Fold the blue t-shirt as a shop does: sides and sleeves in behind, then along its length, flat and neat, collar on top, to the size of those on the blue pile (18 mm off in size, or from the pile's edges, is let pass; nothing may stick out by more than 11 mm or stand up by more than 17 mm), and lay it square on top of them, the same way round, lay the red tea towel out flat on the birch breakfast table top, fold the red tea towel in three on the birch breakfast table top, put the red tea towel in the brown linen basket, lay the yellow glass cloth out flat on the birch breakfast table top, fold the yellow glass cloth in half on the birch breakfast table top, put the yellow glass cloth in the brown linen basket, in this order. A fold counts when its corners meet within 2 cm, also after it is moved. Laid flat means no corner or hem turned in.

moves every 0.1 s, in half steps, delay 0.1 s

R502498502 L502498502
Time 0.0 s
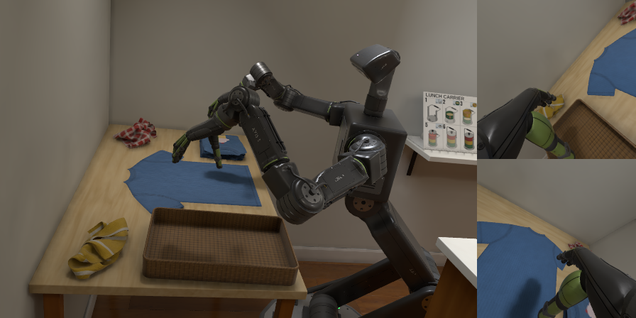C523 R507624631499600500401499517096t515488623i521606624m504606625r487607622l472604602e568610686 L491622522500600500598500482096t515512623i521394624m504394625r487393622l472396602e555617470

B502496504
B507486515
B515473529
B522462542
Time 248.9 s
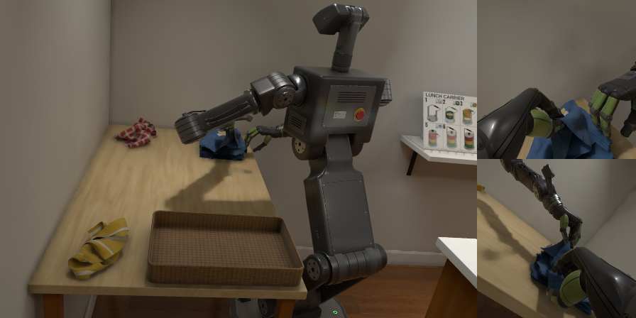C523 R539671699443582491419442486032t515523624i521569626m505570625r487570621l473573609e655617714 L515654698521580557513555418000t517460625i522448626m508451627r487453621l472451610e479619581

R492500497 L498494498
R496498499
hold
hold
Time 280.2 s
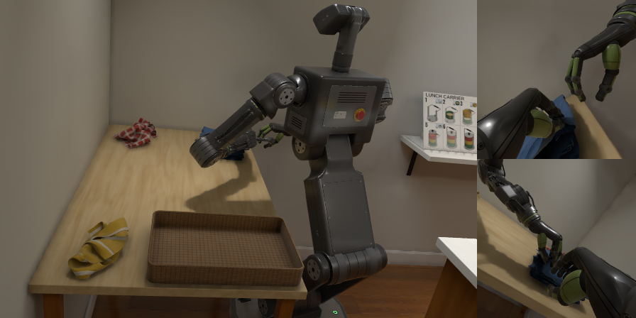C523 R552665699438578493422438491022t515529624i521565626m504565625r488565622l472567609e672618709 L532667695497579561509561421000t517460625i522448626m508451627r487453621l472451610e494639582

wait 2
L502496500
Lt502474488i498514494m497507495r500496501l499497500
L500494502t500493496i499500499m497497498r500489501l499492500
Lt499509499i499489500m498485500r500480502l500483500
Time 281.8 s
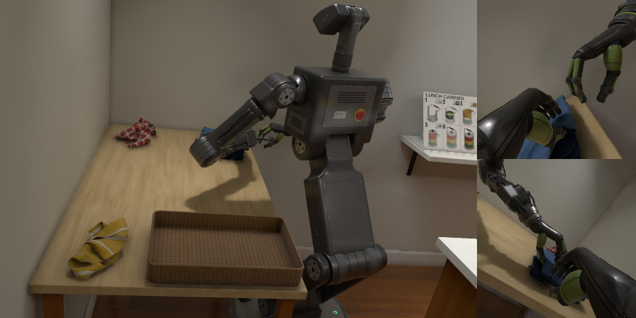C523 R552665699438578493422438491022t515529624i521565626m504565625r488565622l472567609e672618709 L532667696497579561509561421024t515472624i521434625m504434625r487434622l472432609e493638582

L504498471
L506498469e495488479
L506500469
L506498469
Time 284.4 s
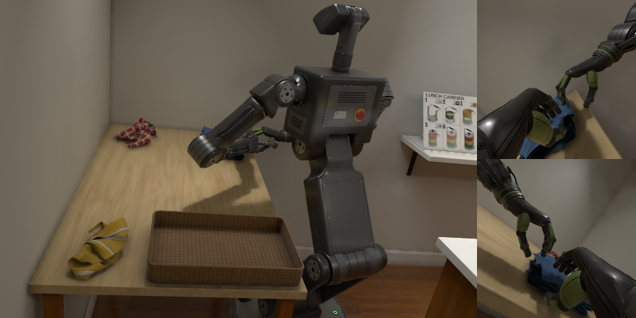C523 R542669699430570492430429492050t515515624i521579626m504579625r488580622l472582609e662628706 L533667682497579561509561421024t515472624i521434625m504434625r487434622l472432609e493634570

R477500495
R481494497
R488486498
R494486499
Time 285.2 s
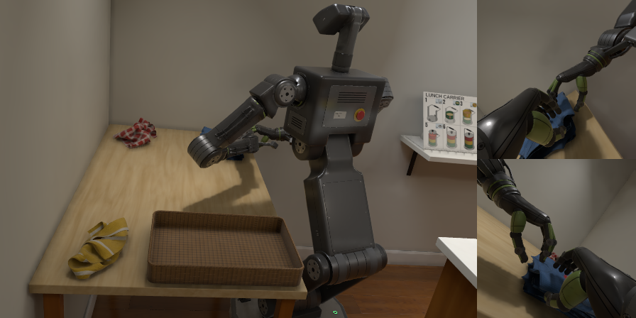C523 R534668698430570492430429492050t515515624i521579626m504579625r488580622l472582609e657629706 L533667682497579561509561421024t515472624i521434625m504434625r487434622l472432609e493634570

hold
R502500498
R500504498
R498506498
R498506498
R493504497
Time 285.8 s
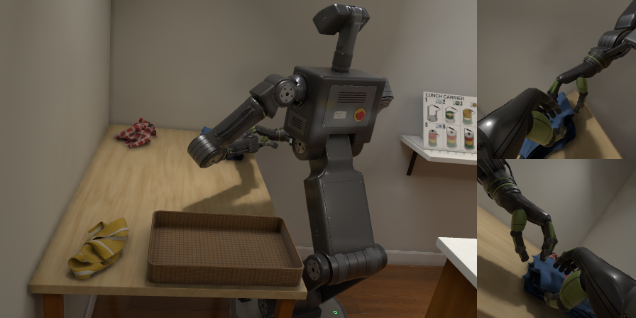C523 R534669698430571492430429492050t515515624i521579626m504579625r488580622l472582609e656630706 L533667682497579561509561421024t515472624i521434625m504434625r487434622l472432609e493634570

R492500497
R492496497
R494492499
R496488499
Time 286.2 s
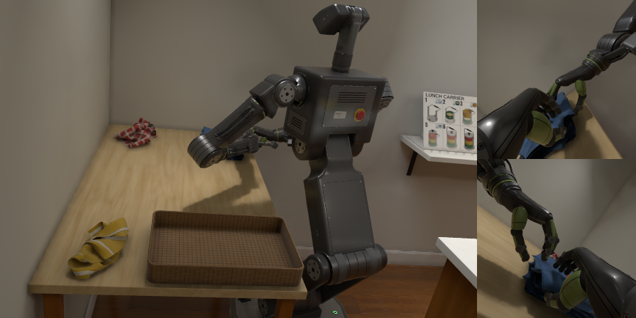C523 R532670698430571492430429492050t515515624i521579626m504579625r488580622l472582609e654630706 L533667682497579561509561421024t515472624i521434625m504434625r487434622l472432609e493634570

R500486498
R500484498
R500486498
R498486498
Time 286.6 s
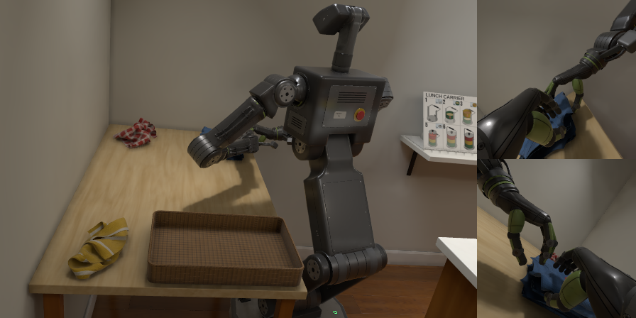C523 R531667698430570492430429492050t515515624i521579626m504579625r488580622l472582609e654630706 L533667682497579561509561421024t515472624i521434625m504434625r487434622l472432609e493634570

R498486498
R496488499
R496492499
R498494498
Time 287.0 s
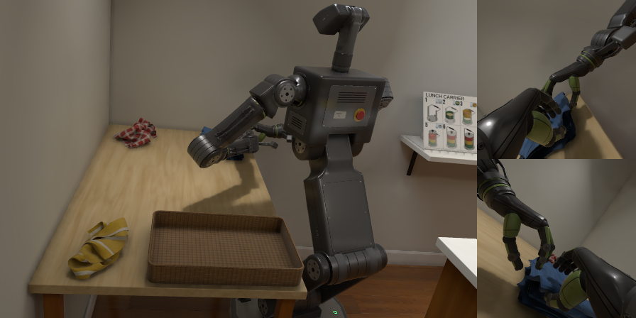C523 R530665698430570492430429492050t515515624i521579626m504579625r488580622l472582609e653629707 L533667682497579561509561421024t515472624i521434625m504434625r487434622l472432609e493634570

R500494498
R500496498
hold
hold
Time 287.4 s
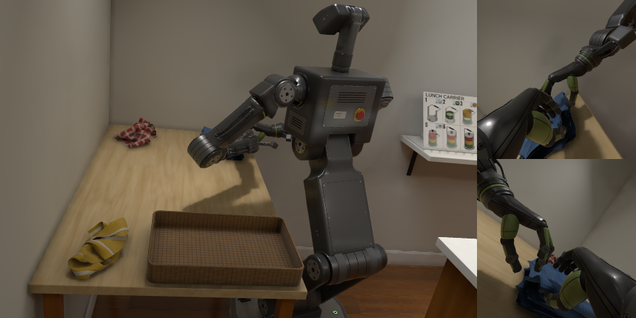C523 R530664698430571492430429492050t515515624i521579626m504579625r488580622l472582609e653629707 L533667682497579561509561421024t515472624i521434625m504434625r487434622l472432609e493634570

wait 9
R504498499t500506500i500495500m500495500r500495500l500495500
R506500499
R506502499i500494499r500495500l500495500
R506502499t500504500i500494499m500495500r500494500l500495500
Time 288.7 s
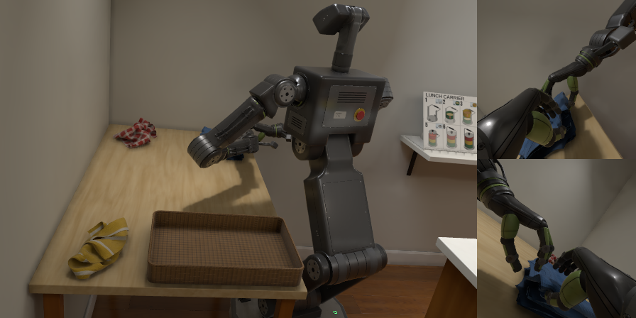C523 R530665698430571492430429492046t515517624i521577626m504577625r488578622l472580609e653629707 L533667682497579561509561421024t515472624i521434625m504434625r487434622l472432609e493634570

R506504499t500503500i500495500m500495500r500494500l500495500
R506504499t500503500r500494500l500495500
R508502499t500503500i500496500m500495500r500494500l500495500
R508502499t500504500i500495500m500495500r500494500l500495500
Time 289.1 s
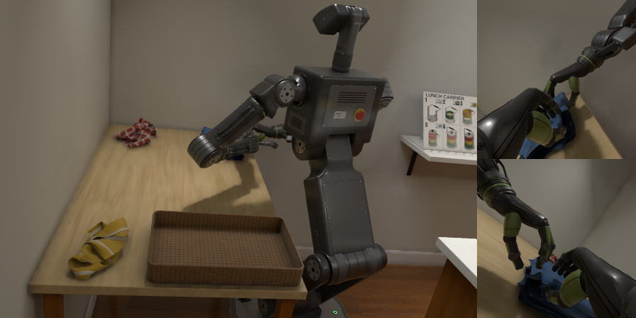C523 R531666698430570492430429492033t515522624i521570625m504570625r488570622l472573609e654629707 L533667682497579561509561421024t515472624i521434625m504434625r487434622l472432609e493634570

R506502499t500504500i500495500r500494500l500495500
R506502499t500504500i500496500m500495500r500494500l500495500
R506502499t500504500i500495500m500495500r500494500l501495500
R506502499t500504500i500495500r500494500l501494500
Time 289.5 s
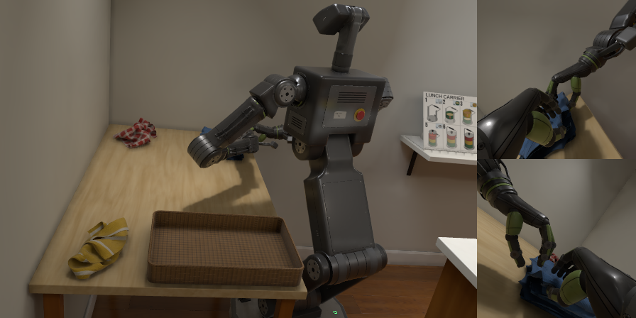C523 R532667698430571492430429492024t515526624i521565625m504565625r488563622l472567609e654629707 L533667682497579561509561421024t515472624i521434625m504434625r487434622l472432609e493634570

R506502499t500504500i500495500m500495500r500494500l500495500
R506502499t500505500i500495500m500495500r500494499l500495500
R506502499t500505500i500495500m500495500r500494499l500495500
R506502499t500505500i500495500m500495500r500494500l500495500
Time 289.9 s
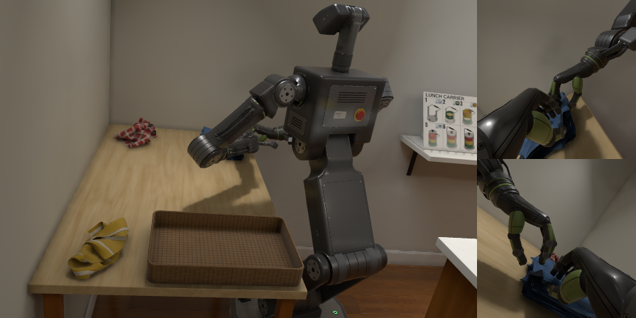C523 R533668698430570492430429492013t515531624i521559625m504559625r488555622l472560609e655629706 L533667682497579561509561421024t515472624i521434625m504434625r487434622l472432609e493634570

R506502499t500505500i500494500m500495500l500495500
R506502499t500505500i500494500m500495500r500495500l500495500
Rt500505500i500494499m500495500l500495500
R504498499t500506500i500493498m500495500l500495500
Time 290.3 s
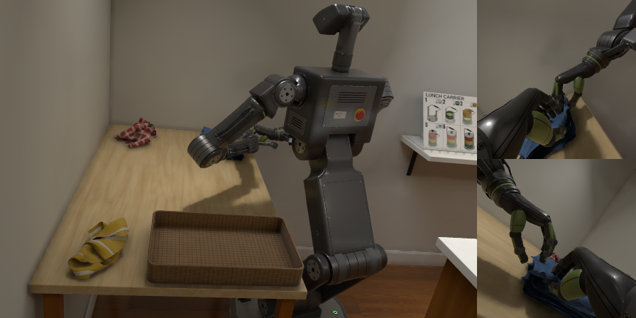C523 R533668698430570492430429492003t515536625i522553626m504553625r488549622l472554609e656630706 L533667682497579561509561421024t515472624i521434625m504434625r487434622l472432609e493634570

Rt500508499m500494499
Rt500510497i499494498m501497498
Rt502523491i498487495m501493496
Rt503533485i497481492m501490495
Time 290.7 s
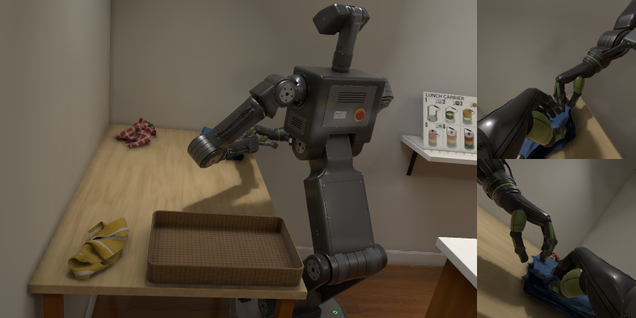C523 R534669698430571492430429492000t515536626i522552626m504551626r488547622l472549609e656630706 L533667682497579561509561421024t515472624i521434625m504434625r487434622l472432609e493634570

Rt504535483i497480490m501489494
Ri496480491
hold
hold
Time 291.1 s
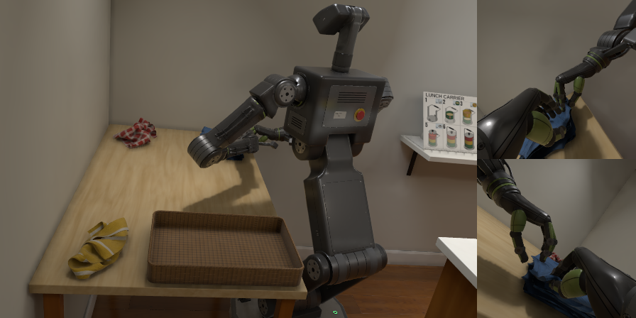C523 R534669698430570492430429492000t515538625i521551626m504551626r488547622l472549609e656629706 L533667682497579561509561421024t515472624i521434625m504434625r487434622l472432609e493634570

hold
R500498498 L491494495t500507500i500494500m500494500r500493500l500493500
L479488493
R498496498 L464482491
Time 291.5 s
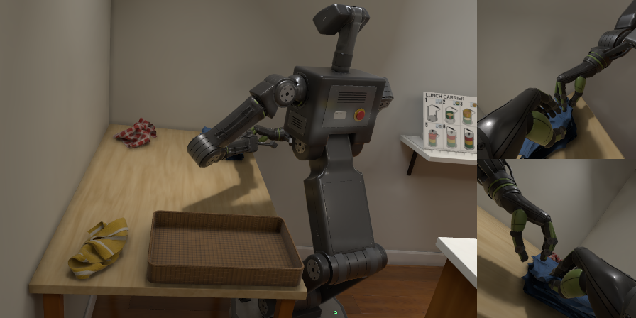C523 R534669698430570492430429492000t515538625i522551626m505551626r488547622l472549609e656630706 L532666681497579561509561421029t515475624i521431625m504431625r487431622l472429610e492633570

R496496499 L456480492
R496496499 L457480498494502499500i500499500
R496496499 L462480506488502500500
R496498499 L470482515486504500500
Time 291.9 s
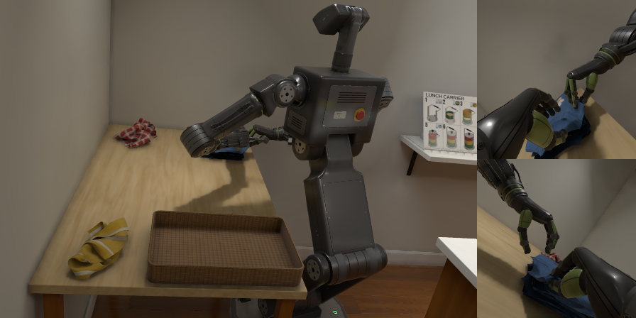C523 R532668698430570492430429492000t515538625i522551626m505551626r488547622l472549609e655630706 L523663680498581559508559420036t515479624i521428625m504428625r487427622l472425609e486625568

R498498498 L478488517484504498500
R498498498 L485492518482504499500
R498496498 L488492518482504501500
R496496499 L493494519482504501500
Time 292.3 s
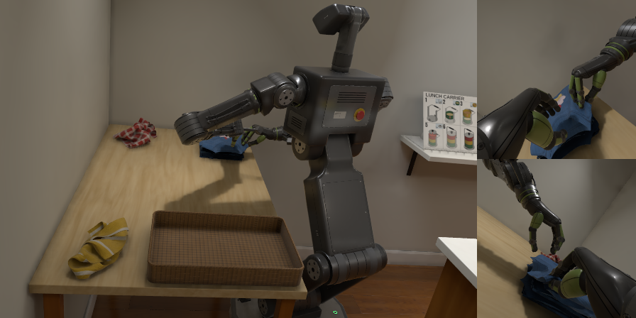C523 R531668698430571492430429492000t515538625i522551626m505551626r488547622l472549609e654630706 L518661684500588548506548413037t515479624i521428625m504428625r487427622l472425609e480617574

R496498499 L495494523482506499500
R496498499 L498496527482506499500
R498498498 L498496529482506499500
R498498498 L498498531482506501500
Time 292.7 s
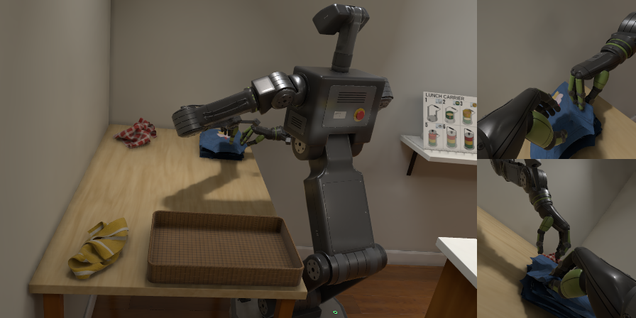C523 R530668698430571492430429492000t515538625i522551626m505551626r488547622l472549609e653630706 L517661689503593536502536407037t515479624i521428625m504428625r487427622l472425609e476615582

R498500498 L499498535482504501500
R498500498 L499498536482504501500e492494556
R500502498 L497500537482506499500
R500502498 L498500539484504500500
